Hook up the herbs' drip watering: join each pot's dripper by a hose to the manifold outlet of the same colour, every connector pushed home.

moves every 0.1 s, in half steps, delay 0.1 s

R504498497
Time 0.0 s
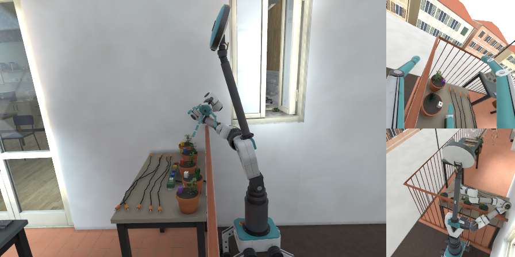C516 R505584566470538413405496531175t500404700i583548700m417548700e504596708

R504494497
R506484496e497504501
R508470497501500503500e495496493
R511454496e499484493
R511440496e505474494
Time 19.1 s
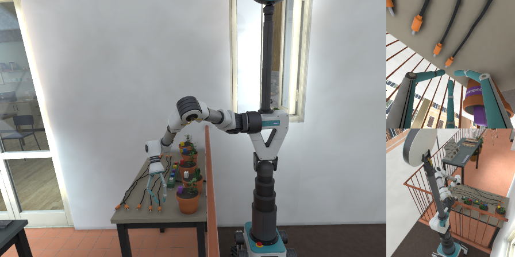C516 R448672516516586452597494522020t500471700i508505700m491505700e495549509

hold
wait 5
R500518504500502500500
R496540507500504500500
R494556508500506500500
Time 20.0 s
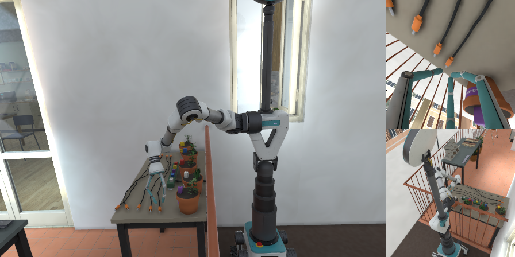C516 R448674516516586452598494521017t500469700i506503700m494504700e494550510

R495560506
R498548504
R501536503
hold
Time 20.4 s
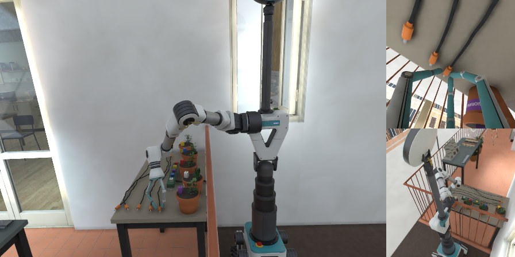C516 R447683517515586452598494519017t500469700i506503700m494504700e489555511

hold
hold
R504502502t500498501i500499500
Ri501499500
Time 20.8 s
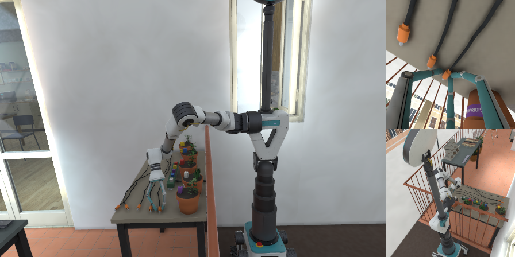C516 R447684517514586452598494519017t500470699i505503699m494504700e489555512

Rt500497501
Rt500503500i498499500m503498500
R502500501t500505500i497498500m504498500
R503500499
R504498500t500505500
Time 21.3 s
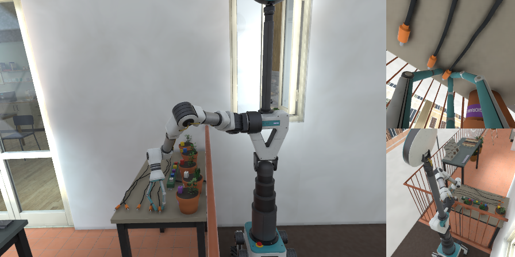C516 R447684517514586451598495519014t500472700i505502700m494503700e489555511

Rt500505500
Rt500505500
R504496500t500501499m504499498
R504484500t500517494i478488489m523487488
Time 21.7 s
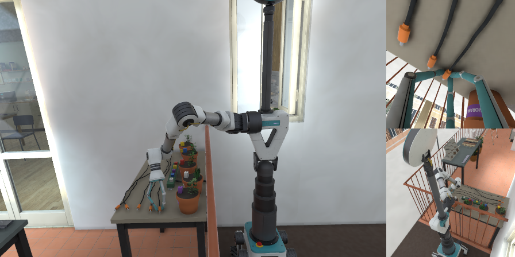C516 R447684517514586452598494519011t500476700i505502700m495502701e489555511

R504470500t500533487i460478475m541477474
R502456501t500534487i457477472m543476472
R502454501t500529490i462479476m539479476
R501464503t500528490
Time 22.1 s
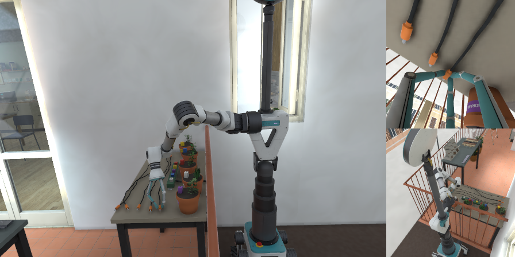C516 R447680516514586452598494519006t500479697i503501699m497501699e491552511

hold
R503490504
R504494502
hold
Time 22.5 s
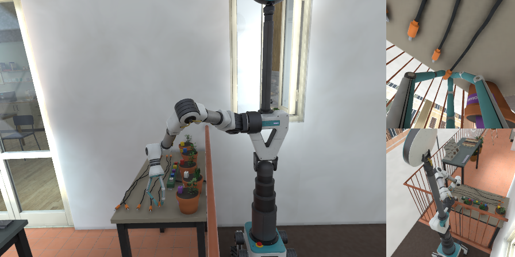C516 R447677516515586452598494519006t500479698i504501699m497501699e492551510

hold
hold
R502486501503502499500
R502472501508504497500
R504448502517508493500
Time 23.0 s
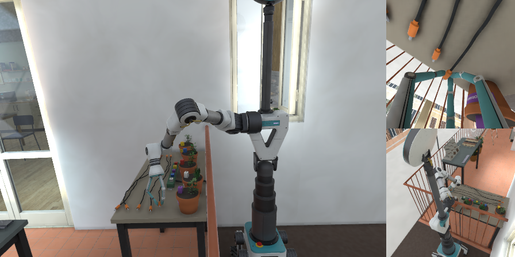C516 R447676516515587453598493518006t500479698i504501699m497501699e494550509

R505424504523512489500
R505402507531518486500
R505386513535522484500t500530488i459477473m540477473
R506378519540524482500t500534486i455475468m545475468
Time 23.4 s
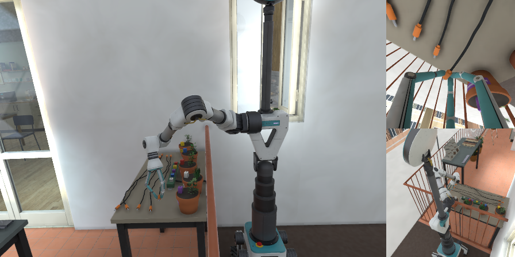C516 R448663518517592465598485508006t500479697i504501699m497501699e504546504

R509376527540524482500t500538484i451472464m549472464
R512378535541524480500t500539483i449471461m551471461
R514382545541524480500t500539483
R516388554543524481500
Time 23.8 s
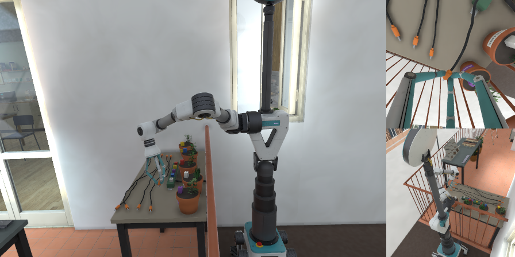C516 R449644524523596483596475490005t500480697i503502699m497502699e513543499

R518394562543522481500
R521402571543522481500
R522408578541524480500
R524418587541524480500
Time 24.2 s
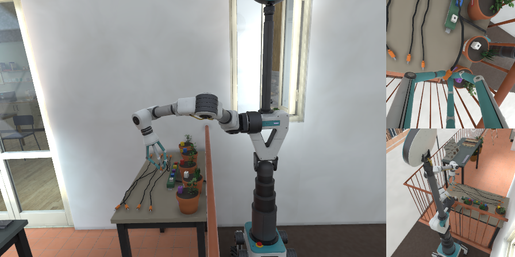C516 R453628535532595502591470472005t500480697i503502699m497502699e514544498

R525428595541524480500
R527438600541524480500t500536485i452473465m548472465
R529448604543524481500t500529490i460477474m540477474
R531460609543524481500t500527491i462478476m538478476
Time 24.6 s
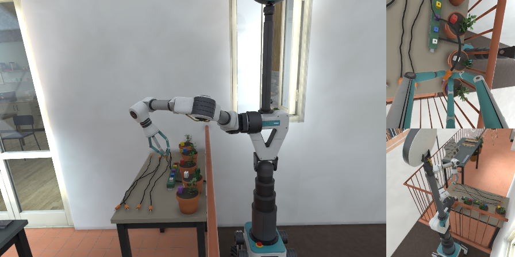C516 R457617552543589517583469453006t500480697i504502699m497502699e510548499

R532472612543524481500
R532486616541524480500
R531498618541524480500
R531510618541522480500e435564524
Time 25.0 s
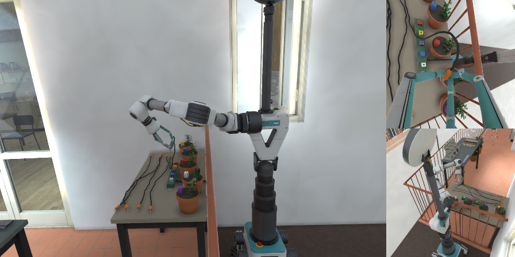C516 R463614570555578530572474436006t500479697i504502699m497502699e502555500

R530524615543522481500t500530489i459477473m540477473e434574525
R530540611543522481500t500529489i460478474m539477474e435582528
R530556606543522481500i459477473m540477473
R527574596540522482500i461478475m539477475
